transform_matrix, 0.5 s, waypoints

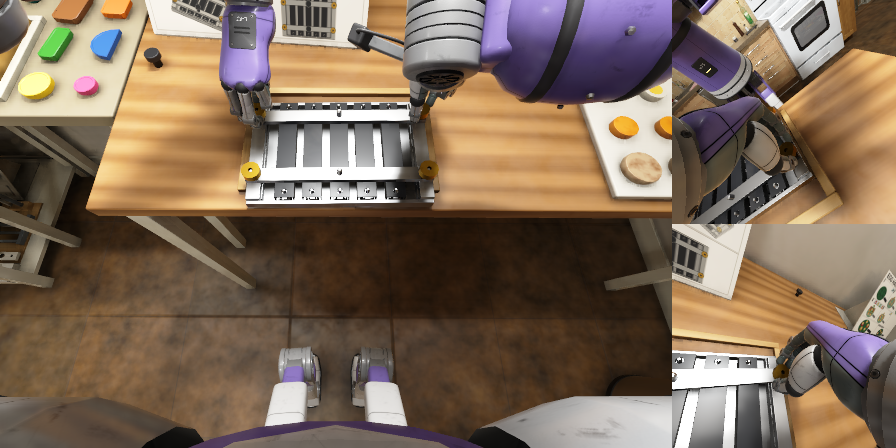R 481 -135 51, 0 0 -100, 86 -51 0, 23, tips 15 28 125, 24 65 125, 6 67 125, -10 43 56. L 476 128 51, 0 0 -100, 100 -10 0, 23, tips 16 -25 124, 23 -62 125, 6 -63 125, -10 -43 56. Base. Head 0 69. Camera 132 0 434, 36 0 -93, 0 -100 0
right matrix: 0.513 0.859 0.001 0.481 0.859 -0.513 0.000 -0.135 0.001 0.001 -1.000 0.051; gripper: 0.023; thumb: 0.015 0.028 0.125; index: 0.024 0.065 0.125; middle: 0.006 0.067 0.125; ring: -0.010 0.043 0.056
left matrix: 0.098 0.995 -0.002 0.476 0.995 -0.098 -0.004 0.128 -0.004 -0.002 -1.000 0.051; gripper: 0.023; thumb: 0.016 -0.025 0.124; index: 0.023 -0.062 0.125; middle: 0.006 -0.063 0.125; ring: -0.010 -0.043 0.056
base: 0.000 0.000 0.000
head: -0.001 1.200

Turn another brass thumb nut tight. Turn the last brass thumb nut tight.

right matrix: -0.309 0.951 -0.003 0.479 0.951 0.309 0.003 -0.137 0.004 -0.002 -1.000 0.051; gripper: 0.034; thumb: 0.016 0.022 0.125; index: 0.024 0.071 0.125; middle: 0.007 0.071 0.125; ring: -0.010 0.040 0.064
left matrix: -0.687 0.727 0.001 0.475 0.727 0.687 0.001 0.127 0.000 0.002 -1.000 0.050; gripper: 0.033; thumb: 0.015 -0.022 0.124; index: 0.023 -0.070 0.125; middle: 0.006 -0.071 0.125; ring: -0.010 -0.040 0.064
